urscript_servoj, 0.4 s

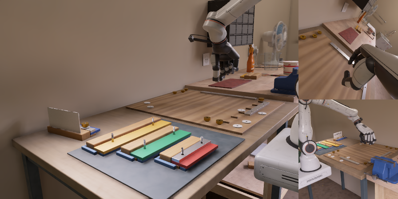R joints 14 -3 119 -59 65 72, 517 -219 103, -1 2 -100, 16 -99 -2, 16, tips 25 41 155, 25 93 157, 9 62 106, -14 57 94, -30 56 85. Torso joints 435. Camera -38 858 317, 67 -71 -24, -73 -68 -4
servoj([0.2377, -0.0488, 2.0816, -1.0216, 1.1273, 1.2483])
rq_move(226)
set_thumb([0.025, 0.041, 0.155])
set_index([0.025, 0.093, 0.157])
set_middle([0.009, 0.062, 0.106])
set_ring([-0.014, 0.057, 0.094])
set_little([-0.030, 0.056, 0.085])
set_torso([0.435])

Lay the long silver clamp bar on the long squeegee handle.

servoj([0.4106, 0.1338, 1.9044, -1.0315, 1.0942, 1.2453])
set_thumb([0.025, 0.040, 0.155])
set_ring([-0.014, 0.056, 0.093])
